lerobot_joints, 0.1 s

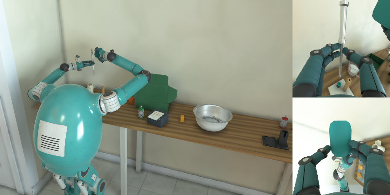R joints 112 50 -60 103 -124 37 23, 579 113 407, 59 79 -18, 23 -39 -89, 48, tips 0 -35 146, 12 28 146, -12 31 146. L joints 50 57 -4 114 -120 36 -70, 627 199 306, 82 -57 -2, -56 -81 16, 3, tips 0 11 145, 12 -9 146, -12 -9 146. Torso joints 434. Base. Camera -1167 -846 1027, 85 27 -45, 32 -95 3
{"right_j1.pos": 111.9, "right_j2.pos": 50.5, "right_j3.pos": -59.9, "right_j4.pos": 102.8, "right_j5.pos": -124.5, "right_j6.pos": 36.5, "right_j7.pos": 23.0, "right_grip.pos": 38, "right_thumb_x.pos": 0.0, "right_thumb_y.pos": -35.1, "right_thumb_z.pos": 145.7, "right_index_x.pos": 11.5, "right_index_y.pos": 28.5, "right_index_z.pos": 145.9, "right_middle_x.pos": -11.5, "right_middle_y.pos": 31.4, "right_middle_z.pos": 146.5, "left_j1.pos": 49.6, "left_j2.pos": 57.4, "left_j3.pos": -4.0, "left_j4.pos": 113.7, "left_j5.pos": -120.2, "left_j6.pos": 36.5, "left_j7.pos": -70.4, "left_grip.pos": 2, "left_thumb_x.pos": 0.0, "left_thumb_y.pos": 10.7, "left_thumb_z.pos": 145.2, "left_index_x.pos": 11.5, "left_index_y.pos": -9.3, "left_index_z.pos": 146.4, "left_middle_x.pos": -11.5, "left_middle_y.pos": -9.2, "left_middle_z.pos": 146.4, "t1.pos": 433.5, "forward.pos": 0.0, "left.pos": 0.0, "turn_left.pos": 0.0}

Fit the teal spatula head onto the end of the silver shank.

{"right_j1.pos": 114.0, "right_j2.pos": 50.3, "right_j3.pos": -63.7, "right_j4.pos": 98.9, "right_j5.pos": -127.3, "right_j6.pos": 27.2, "right_j7.pos": 9.7, "right_grip.pos": 26, "right_thumb_x.pos": 0.0, "right_thumb_y.pos": -31.2, "right_thumb_z.pos": 145.3, "right_index_x.pos": 11.5, "right_index_y.pos": 28.0, "right_index_z.pos": 145.8, "right_middle_x.pos": -11.5, "right_middle_y.pos": 25.9, "right_middle_z.pos": 145.3, "left_j1.pos": 49.7, "left_j2.pos": 57.5, "left_j3.pos": -4.0, "left_j4.pos": 113.8, "left_j5.pos": -120.2, "left_j6.pos": 36.6, "left_j7.pos": -70.3, "left_grip.pos": 0, "left_thumb_x.pos": 0.0, "left_thumb_y.pos": -0.6, "left_thumb_z.pos": 140.3, "left_index_x.pos": 11.5, "left_index_y.pos": -0.4, "left_index_z.pos": 142.5, "left_middle_x.pos": -11.5, "left_middle_y.pos": -0.4, "left_middle_z.pos": 142.6, "t1.pos": 433.2, "forward.pos": -0.1, "left.pos": -0.1, "turn_left.pos": 0.0}
